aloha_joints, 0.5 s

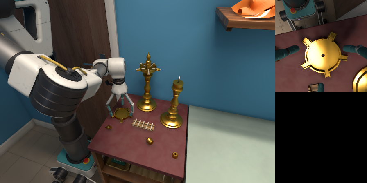R joints 66 11 -113 110 57 -75 62, 343 105 42, 0 0 -100, 68 74 0, 112, tips 0 -62 199, 54 31 200, -54 31 200. Torso joints 524. Camera 619 -445 638, -24 76 -60, 95 30 -1
[1.145, 0.184, -1.974, 1.923, 0.993, -1.310, 1.078, 0.64, 0.000, -0.062, 0.199, 0.054, 0.031, 0.200, -0.054, 0.031, 0.200, 0.524]

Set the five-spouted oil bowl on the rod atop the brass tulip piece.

[1.133, 0.183, -1.982, 1.914, 0.978, -1.301, 1.078, 0.64, 0.000, -0.062, 0.199, 0.054, 0.031, 0.200, -0.054, 0.031, 0.200, 0.524]
